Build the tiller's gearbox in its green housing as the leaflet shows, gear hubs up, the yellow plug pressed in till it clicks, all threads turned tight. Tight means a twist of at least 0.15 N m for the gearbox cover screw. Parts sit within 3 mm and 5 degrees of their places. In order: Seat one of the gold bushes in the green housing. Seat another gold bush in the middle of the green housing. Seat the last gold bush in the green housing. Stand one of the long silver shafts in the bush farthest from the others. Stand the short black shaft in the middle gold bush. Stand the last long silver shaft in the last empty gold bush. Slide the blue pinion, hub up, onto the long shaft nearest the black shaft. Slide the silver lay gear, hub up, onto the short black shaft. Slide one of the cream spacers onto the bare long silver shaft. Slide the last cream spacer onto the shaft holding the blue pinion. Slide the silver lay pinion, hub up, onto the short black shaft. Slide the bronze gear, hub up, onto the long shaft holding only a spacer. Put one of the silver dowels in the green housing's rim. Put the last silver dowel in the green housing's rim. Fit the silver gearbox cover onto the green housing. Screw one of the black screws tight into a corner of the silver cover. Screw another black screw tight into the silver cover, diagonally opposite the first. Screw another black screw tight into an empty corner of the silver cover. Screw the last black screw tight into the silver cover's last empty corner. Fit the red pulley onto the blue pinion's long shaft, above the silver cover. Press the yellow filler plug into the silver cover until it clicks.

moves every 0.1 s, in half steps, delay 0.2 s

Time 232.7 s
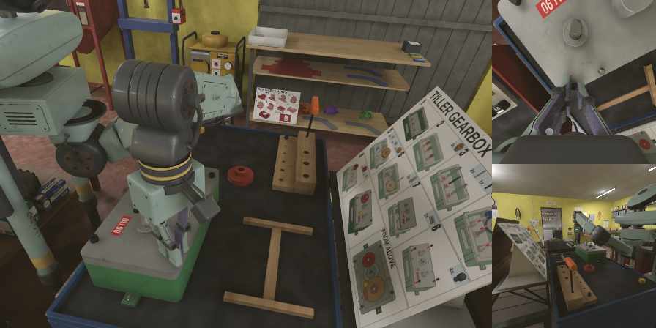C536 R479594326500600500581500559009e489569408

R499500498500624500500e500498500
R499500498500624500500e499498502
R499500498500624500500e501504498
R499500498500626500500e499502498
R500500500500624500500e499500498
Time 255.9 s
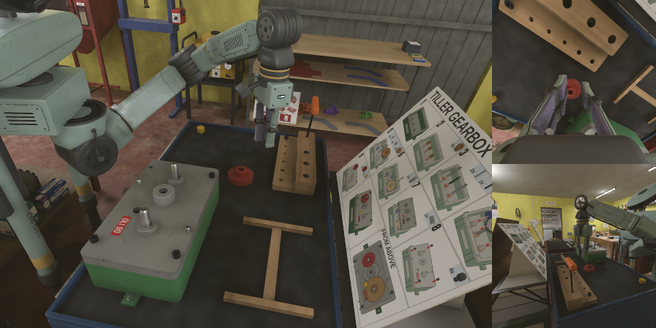C536 R520591410500600500544500410024e463569468

R550508605502438499500
R549510601502438499500
R545514594501436498500
R541522584501440498500
R530540558502462499500
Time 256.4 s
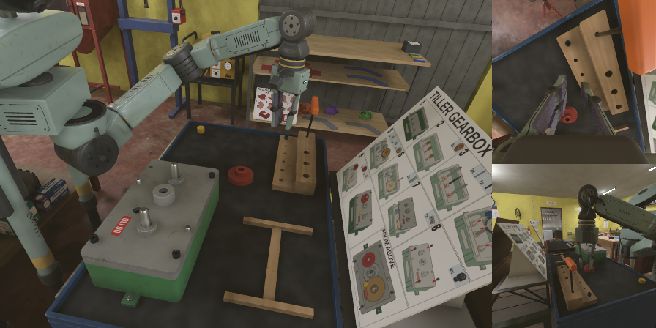C536 R533593437499600499585500448024e458569472

R519556532
R509550510
R502534501
R499516498
hold
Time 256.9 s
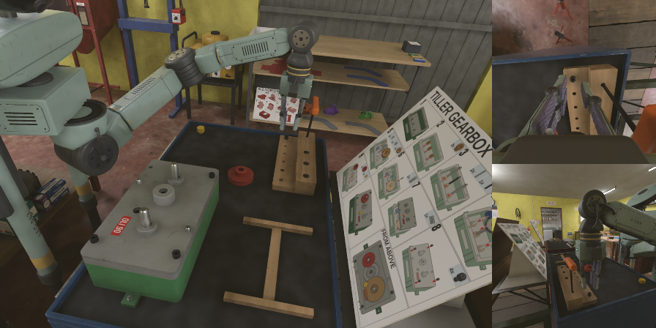C536 R539603451499600500597501475024e458573474

hold
hold
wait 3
R498514501
R497526503
R497530503
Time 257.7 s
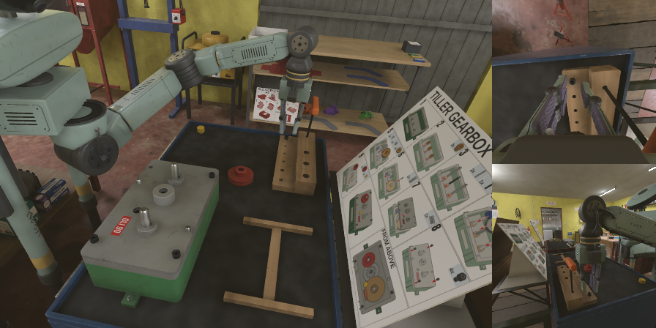C536 R539605451500600500597500474024e458574475

R498522501500500500476
R499514498
hold
hold
hold
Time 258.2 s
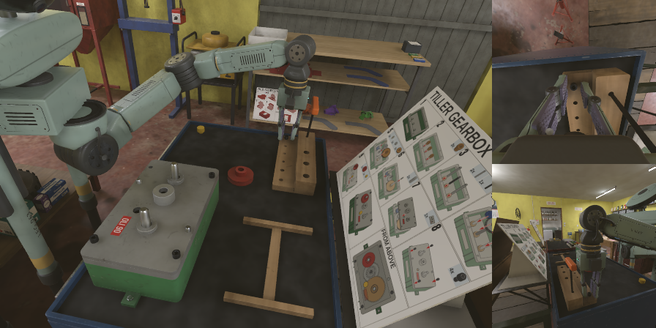C536 R539611451500600500597500474021e457577477

hold
hold
hold
R500496500
R500478500
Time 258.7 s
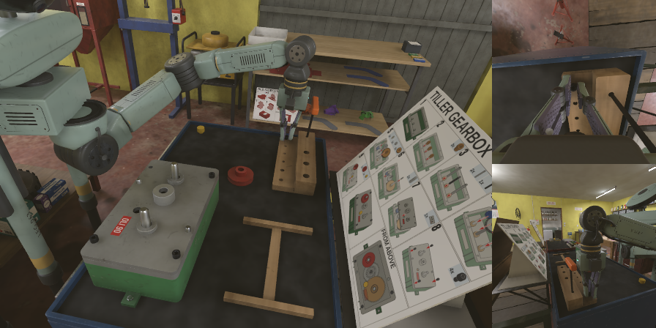C536 R539611451500600500597500474010e457577477

R498456499500498500500
R484436488500490500500
R466430474500476500500e479452491
R443446455500450500500
R425472441500426500500
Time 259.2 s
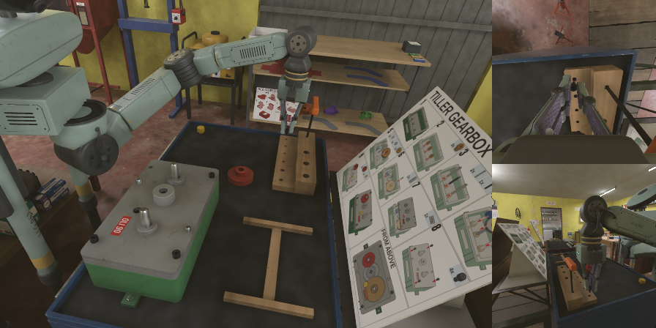C536 R538603450500600500597500477010e457573475

R416488433500418500500
R411492428499416502500
R409492429499418502500e456480512
R409492429498418501500e468496512
R409492429498416501500e470494510
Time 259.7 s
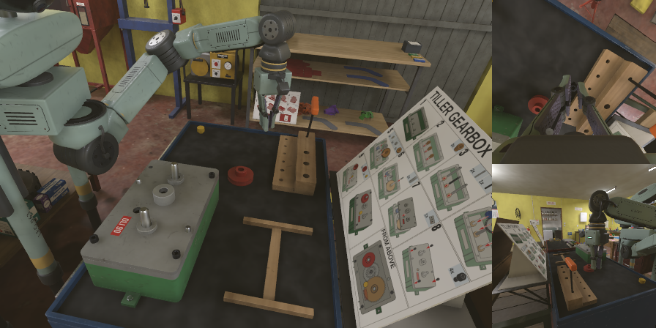C536 R519595435501600501593499536010e444561477

R409492429499416502500e476490504
R411490430499418502500e486496504
R411492428499418502500e494498502
R413492430498420501500e495492497
R411492430498418501500e507498496
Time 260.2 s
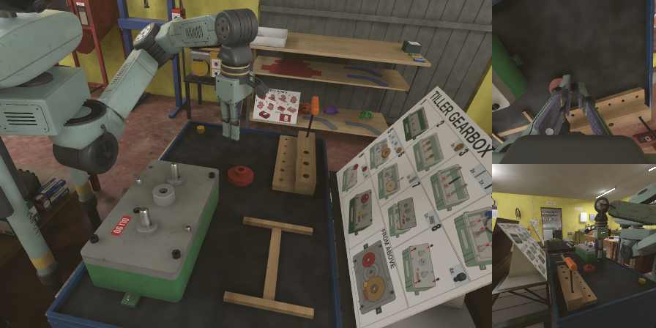C536 R493593415501600501537499593010e436559479

R409492429499418502500e508492492
R411492430497418503500e517490485
R411492428499418502500e528490480
R416492433498424501500e537494476
R427494441498434501500e535490474
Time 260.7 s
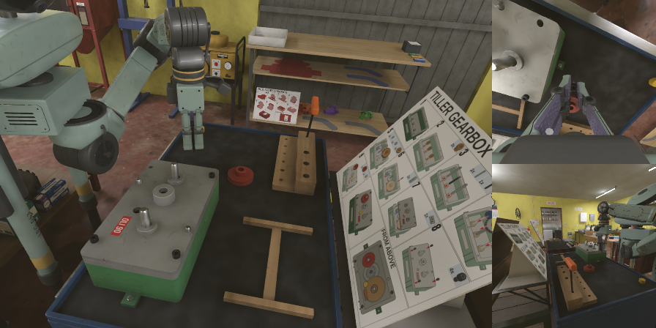C536 R470590397501600501465499594010e439556476

R440494452499444502500e526486474
R455496464499458502500e518486481
R474498478499474502500e509492487
R487498489e505496495
R495498497498496501500e502500499
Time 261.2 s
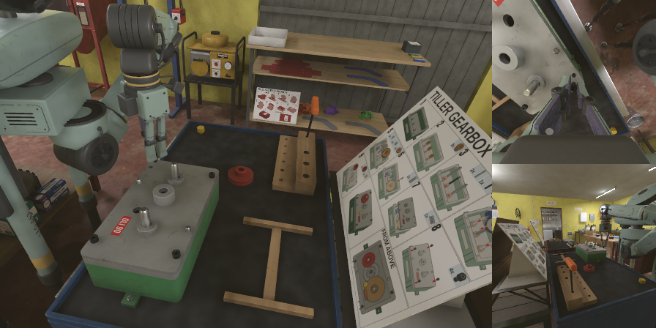C536 R455589385500600501426500567010e444553471

R499500498
hold
hold
hold
hold
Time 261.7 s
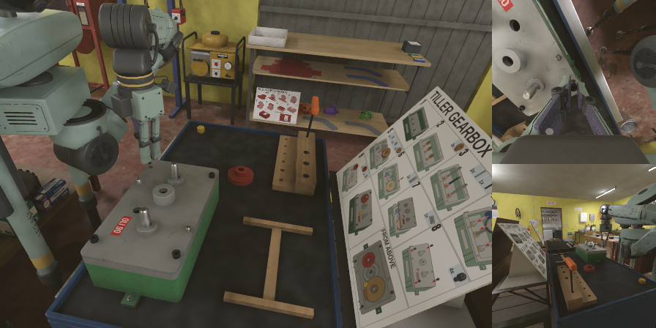C536 R453589383500600500422500563010e444552470

R500504500e510508499
R502510499502500499500e520512497
R502512499e524516498
R500508500e522516498
R500506500
R500506500
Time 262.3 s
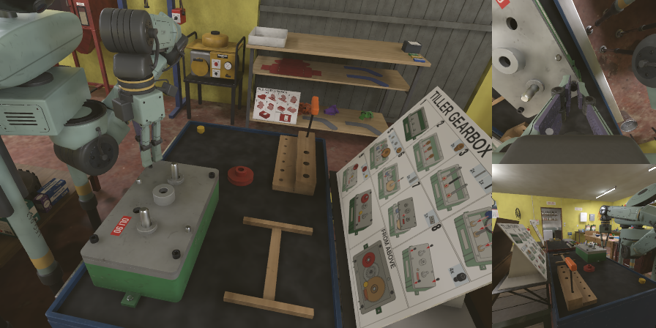C536 R453591383500600501422500563010e449555469

R500504500
hold
hold
R500504500
R500508500
R500510500
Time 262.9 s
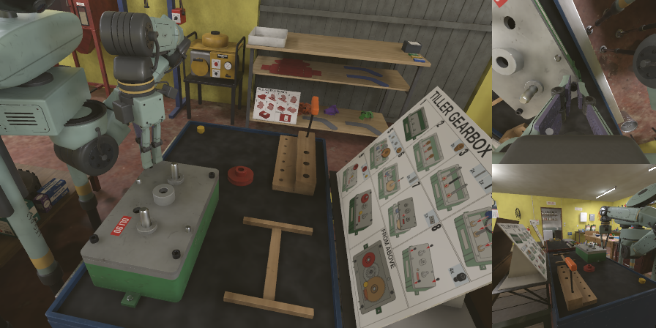C536 R453592383500600501422500563010e449556470

R500508500500508500500
R500504500501550502500
R500504500501596502500e586564480
R502504501501620502500
R502504499500626500500e570556473
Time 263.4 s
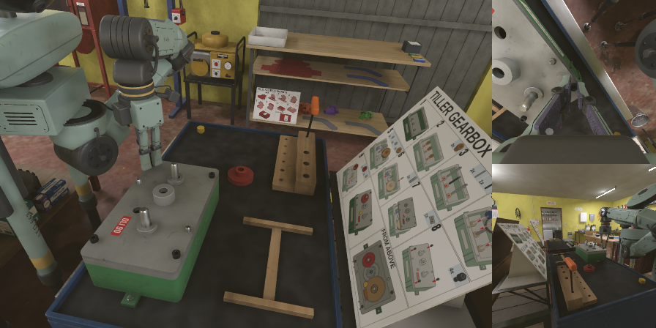C536 R453593383500600501439499579010e452558469

R502504499500628500500e530526488
R502504499500624500500e508508498
R502504499500624500500e499502502
R502504499500626500500e497500503
R501504498500624500500e501502502
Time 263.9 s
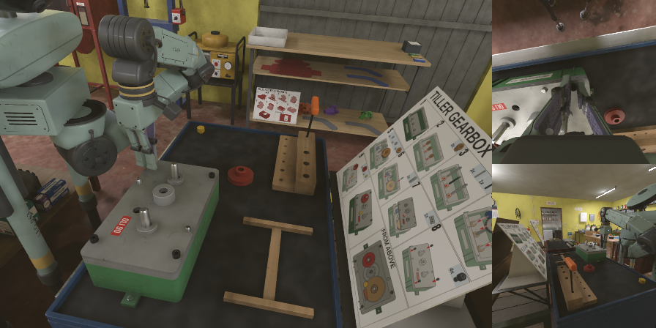C536 R454593383501600500553499585010e467569465

R501504498500628500500e504506499
R499504498500628500500e502504499
R499502498500626500500e497500503
R499502498500624500500e497498503
R499502498500624500500e502502499
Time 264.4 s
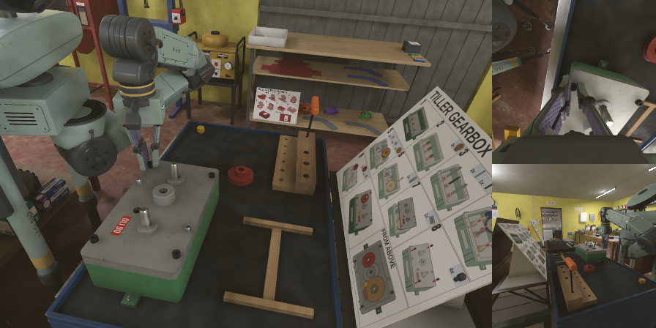C536 R454593383501600499600499500010e467570465

R499502498500628500500e507506496
R499502498500624500500e500500500
R498502499500622500500e494496502
R498502499500624500500e498498501
R498502501500624500500e505504497
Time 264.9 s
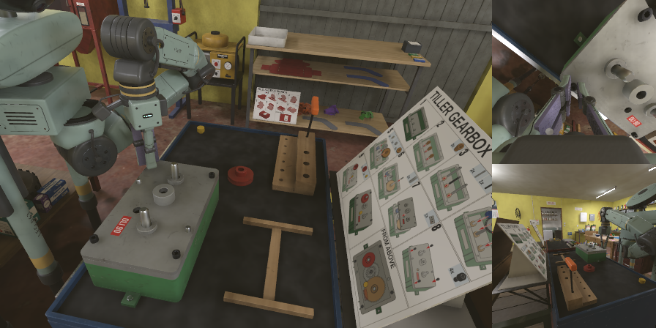C536 R454594383500600499543499410010e467570465

R498502501500624500500e507506496
R498502501500624500500e507506496
R498502501500624500500e496496501
R498502501500626500500e511508493
R498502501500616500510e523518484
